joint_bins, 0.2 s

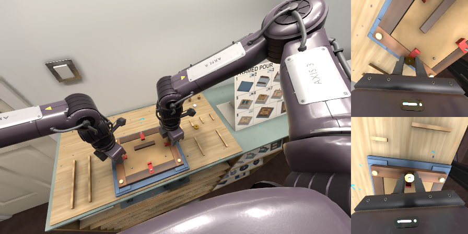R joints 110 26 -129 110 -56 7 -112, 429 -121 72, 0 0 -100, -98 -21 0, 22. L joints 95 32 -109 107 -72 -1 111, 429 109 72, 0 0 -100, -81 -59 0, 27. Torso joints 818. Base. Camera 128 -26 632, 58 -22 -78, -35 -94 0

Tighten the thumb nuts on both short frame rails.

128 128 128 128 128 128 128 1 128 128 128 128 128 128 128 1 128 128 128 128
